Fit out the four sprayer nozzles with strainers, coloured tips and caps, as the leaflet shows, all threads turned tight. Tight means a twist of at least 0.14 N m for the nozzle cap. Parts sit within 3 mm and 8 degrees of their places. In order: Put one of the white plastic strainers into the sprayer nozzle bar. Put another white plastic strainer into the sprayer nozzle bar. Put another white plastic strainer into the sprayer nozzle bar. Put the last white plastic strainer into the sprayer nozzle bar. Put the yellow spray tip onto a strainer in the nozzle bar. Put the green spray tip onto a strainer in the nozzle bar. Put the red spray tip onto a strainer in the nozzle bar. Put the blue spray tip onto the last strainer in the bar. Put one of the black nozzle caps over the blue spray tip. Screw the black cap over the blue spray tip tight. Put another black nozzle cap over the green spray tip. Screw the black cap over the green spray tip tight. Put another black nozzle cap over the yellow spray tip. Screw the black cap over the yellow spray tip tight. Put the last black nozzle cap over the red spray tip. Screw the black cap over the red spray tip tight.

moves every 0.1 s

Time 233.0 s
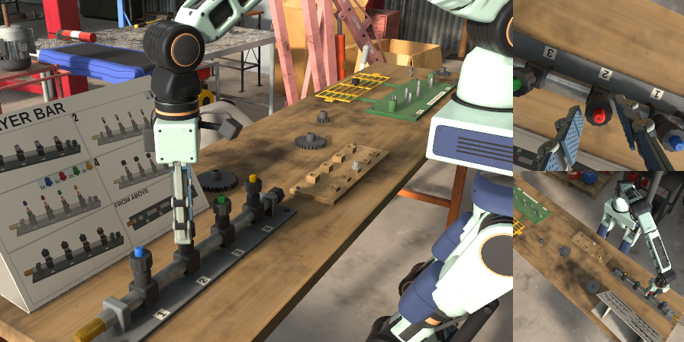C524 R467604437499600501515501401043e533494480

R500500500500445500500
R500499500500445500500
R500500500500446500500
R500500500500445500500
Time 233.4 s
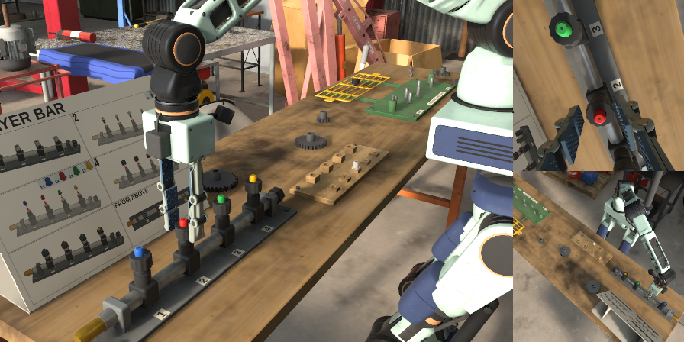C524 R467604437499600501578501437043e531497485

R500500499500445500500
R500500500500446500500
R500500500500446500500
R500500500500445500500e494511513
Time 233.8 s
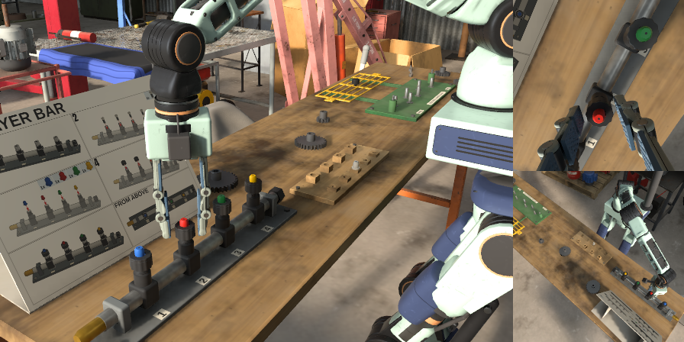C524 R467604437499600501597500526043e529500489

R500501500500446500500
R500500500500446500500
R501500500500444500500
R500500500499445500500
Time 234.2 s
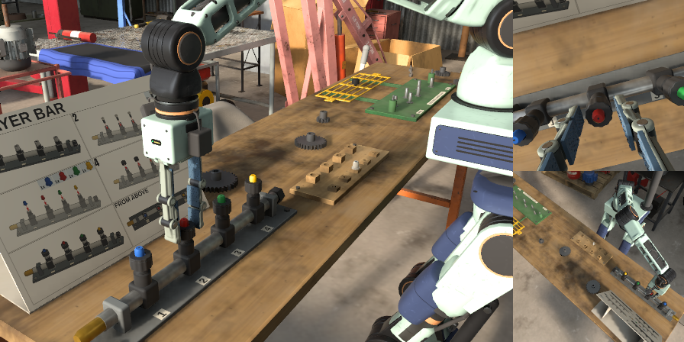C524 R468604437500600501546500589043e527504494

R500501500499445500500
R500500500500445500500
R500500499500449501500
R500500500500456500500e497510508
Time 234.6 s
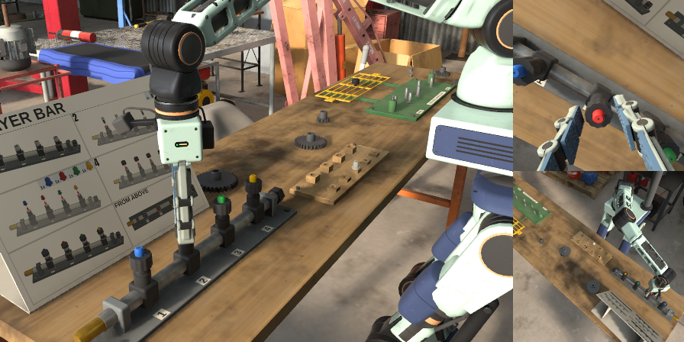C524 R467604437499600501470499595043e525507497

R500500500500469500500
R500500500499486500500
R500500500
R500500501500500500500
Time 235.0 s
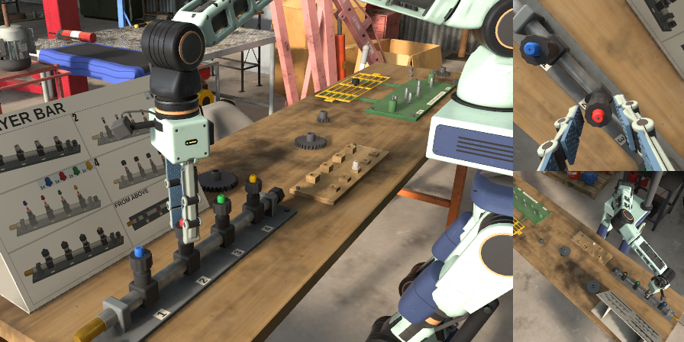C524 R467604437500600500451500587043e525509499

hold
R500500500500500500476
hold
hold
hold
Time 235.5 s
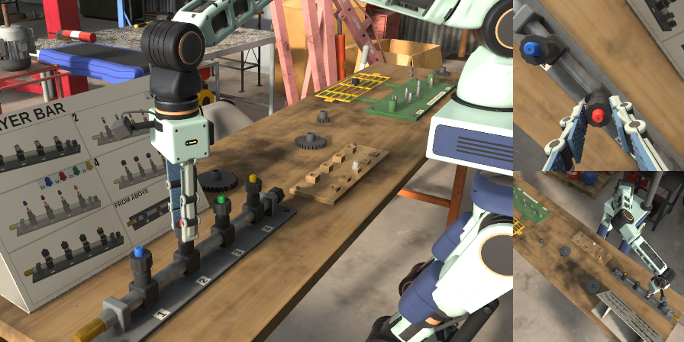C524 R468604437500600500451500587031e525509499

hold
hold
hold
hold
R500500500500516500500
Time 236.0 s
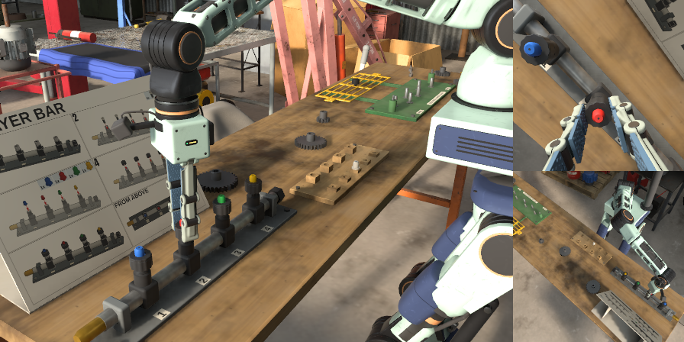C524 R468604437500600500451500587031e525509499

R500500500500533500500
R500500500501545500500
R500500500501551500500
R500500500501555499500
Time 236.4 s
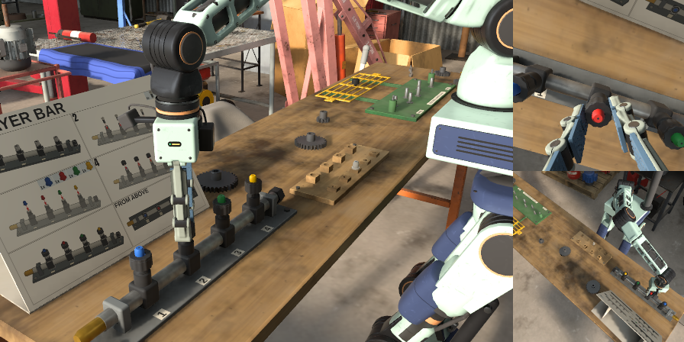C524 R468604437499600500511500599031e526506496

R499500500500556499500
R499500500501555499500e504493492
R499500500501555500500
R499500500501555500500
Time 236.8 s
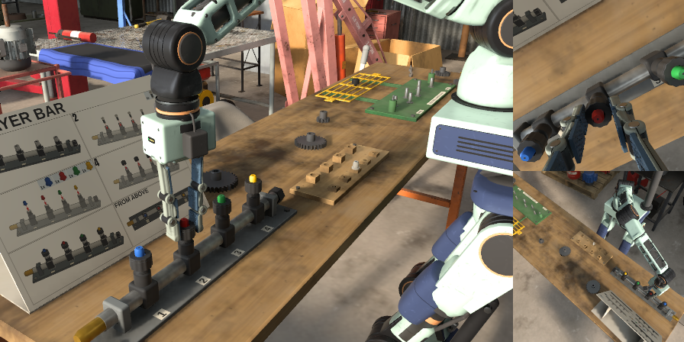C524 R468604437499600500581501558031e528502493

R499500500501555499500
R499500500501554499500e503496491
R499500500501556499500
R499500500500555500500
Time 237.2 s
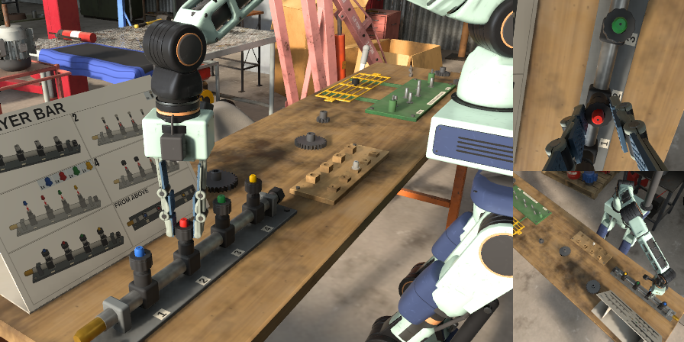C524 R468604437499600500598501479031e529499488

R499500500500554500500
R499499500500547500500
R498499500500538500500
R498499500500522500500
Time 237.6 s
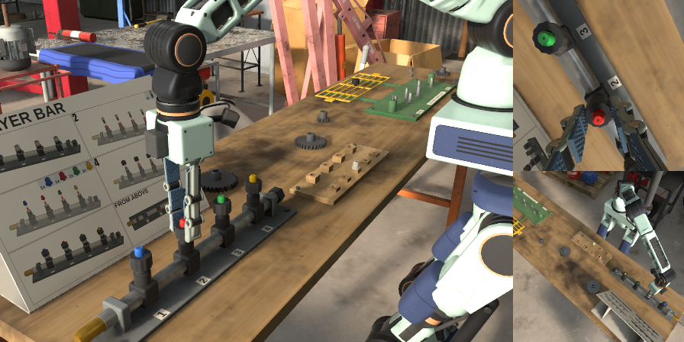C524 R468604437499600501560501420031e531496484

hold
hold
hold
R498499500500515500500
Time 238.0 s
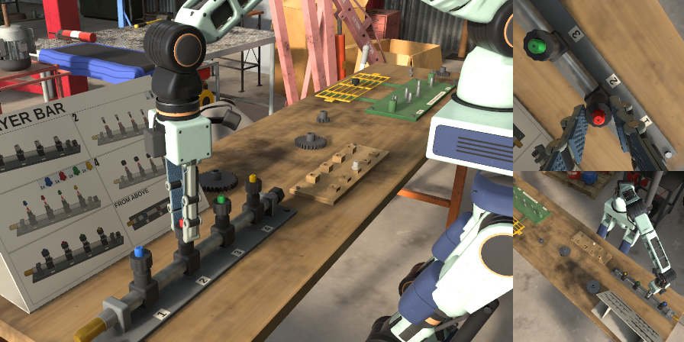C524 R468604437499600501555501416031e531496483

R498499500500532500500
R498499500500544500500
R498499500500551500500
R498499501500554500500
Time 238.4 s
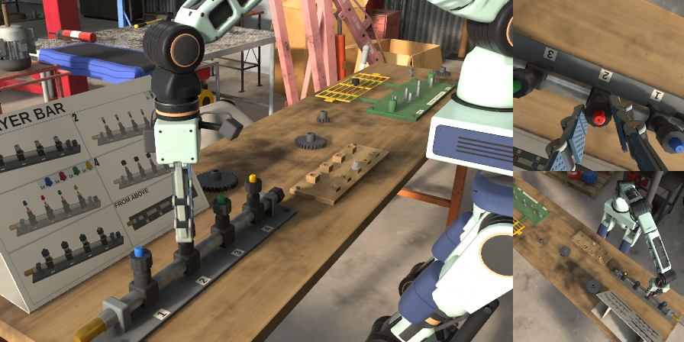C524 R468604437500600501496501400031e533494479

R498499501500554500500
R498499501500556501500e505496490
R499499500501556500500
R501499499500549500500
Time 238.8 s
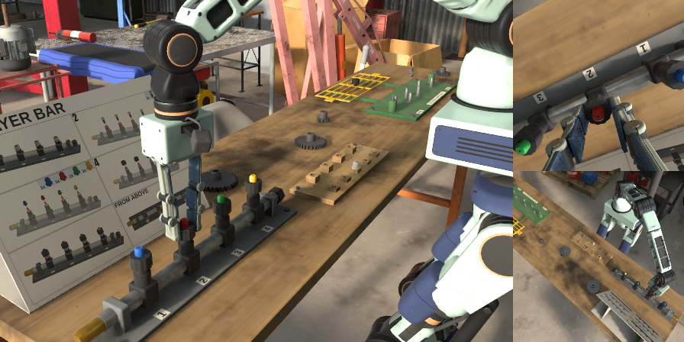C524 R467604437500600501425501434031e535493474

R500500499500540501500
R500500499499524501500
R500500498500509500500
hold
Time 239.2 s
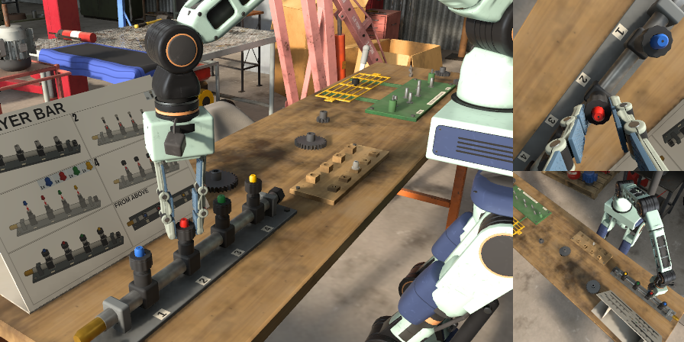C524 R468604437500600501406500466031e536492471

hold
R499500498499500500516
hold
hold
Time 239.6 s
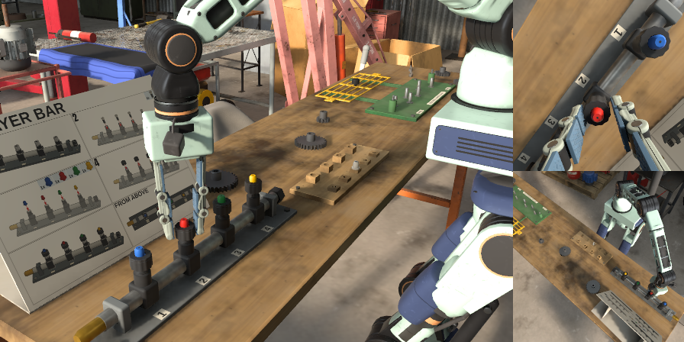C524 R467604437500600500406500467040e536492471

hold
hold
hold
R500494501500500500513
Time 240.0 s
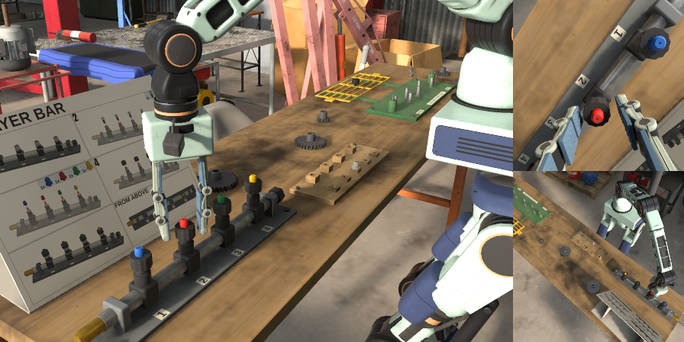C524 R467604437500600500406500467047e536492471

R500486501
R501474500
R503466501
R509460504
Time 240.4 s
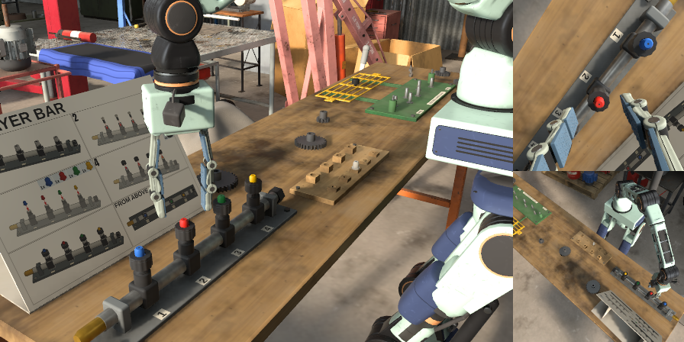C524 R468592437499600500406499467060e539487472

R515459507
R521462508
R522469509
R517478507
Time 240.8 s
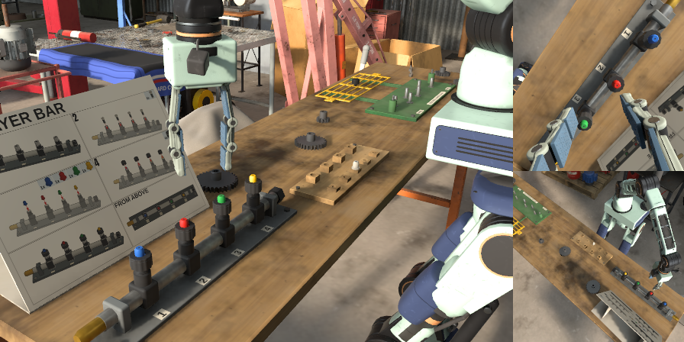C524 R477576441499600500406499467060e549474476

R511487505
R505495502
hold
hold
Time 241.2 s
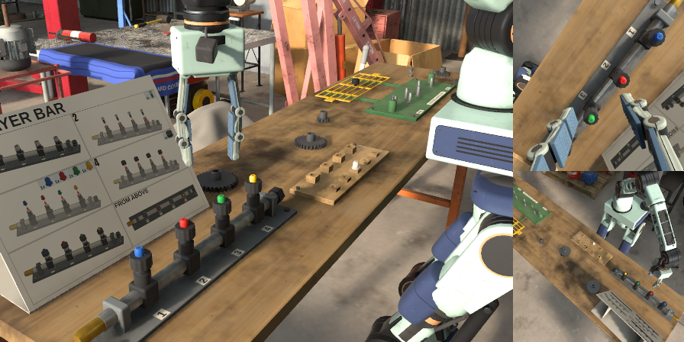C524 R479574442500600500406500467060e552470478

hold
hold
hold
hold
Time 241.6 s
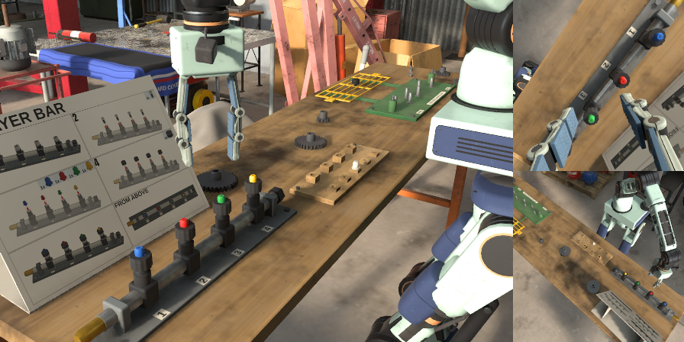C524 R479574442500600500406500467060e552471478

hold
hold
hold
hold
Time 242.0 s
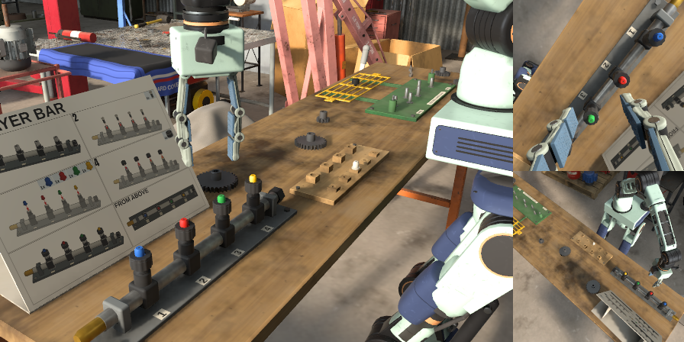C524 R479574442500600500406500467060e552471478

done
